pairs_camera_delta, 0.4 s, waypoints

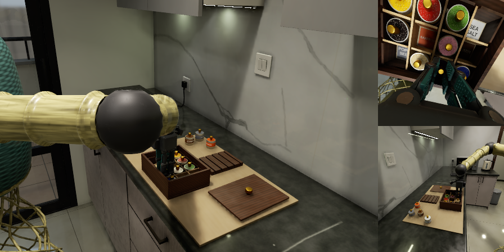R -87 154 1095, -3 92 39, 52 35 -78, 18. Base. Camera 656, 3 -92 -39

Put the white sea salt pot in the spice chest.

position x=+0 y=-16 z=-6 rotation rx=+0.4 ry=+0.1 rz=-0.1 grip=-1 | base forward=+1 left=+0 turn_left=+0.0
